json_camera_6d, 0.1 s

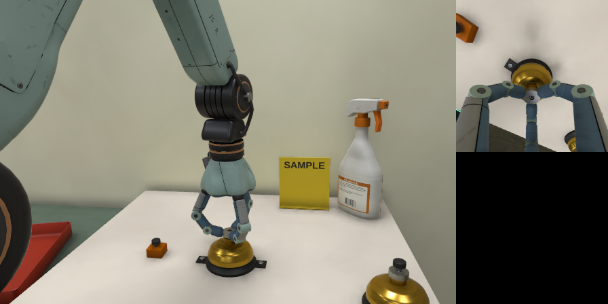R 5 153 650, 4 97 25, 100 -2 -10, 21, tips 0 -19 131, 16 8 132, -15 8 131. Base. Camera 362, -4 -97 -25
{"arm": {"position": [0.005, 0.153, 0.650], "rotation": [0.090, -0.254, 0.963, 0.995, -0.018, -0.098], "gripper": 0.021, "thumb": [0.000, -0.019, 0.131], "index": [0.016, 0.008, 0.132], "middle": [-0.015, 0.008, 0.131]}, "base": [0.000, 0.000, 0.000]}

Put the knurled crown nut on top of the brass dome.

{"arm": {"position": [0.004, 0.154, 0.651], "rotation": [0.573, -0.235, 0.785, 0.818, 0.110, -0.564], "gripper": 0.006, "thumb": [0.000, -0.009, 0.125], "index": [0.001, -0.002, 0.120], "middle": [-0.003, 0.001, 0.123]}, "base": [0.000, 0.000, 0.000]}
